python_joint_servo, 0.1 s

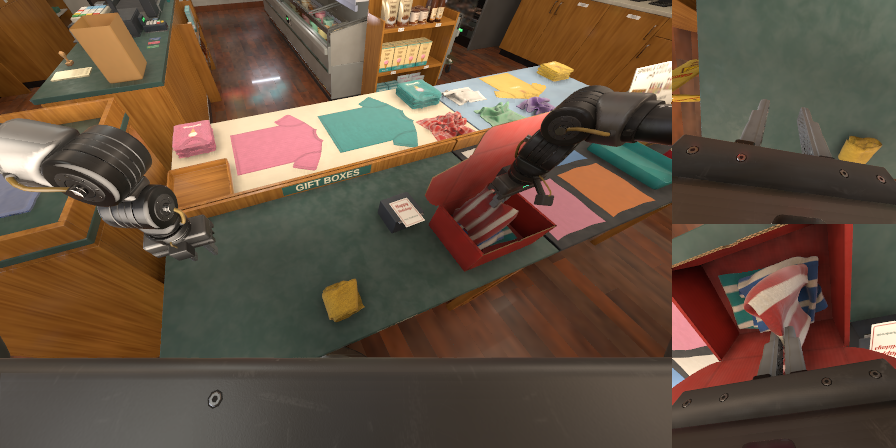R joints 108 51 -126 90 -66 2 109, 559 -475 998, 13 -11 -99, -32 94 -14, 5. L joints 112 48 -121 143 -73 -10 21, 380 318 1021, 14 5 -99, 34 -94 0, 36. Torso joints 814. Base. Head 0 54. Camera 123 0 1499, 58 0 -81, 0 -100 0
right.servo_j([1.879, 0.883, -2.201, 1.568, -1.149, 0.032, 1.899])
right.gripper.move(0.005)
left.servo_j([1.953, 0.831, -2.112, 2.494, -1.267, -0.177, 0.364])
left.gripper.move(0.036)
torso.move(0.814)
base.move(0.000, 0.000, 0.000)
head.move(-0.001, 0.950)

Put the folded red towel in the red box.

right.servo_j([1.792, 0.902, -2.161, 1.486, -1.119, -0.002, 1.816])
right.gripper.move(0.003)
left.servo_j([1.955, 0.831, -2.112, 2.496, -1.268, -0.174, 0.366])
head.move(-0.002, 0.949)
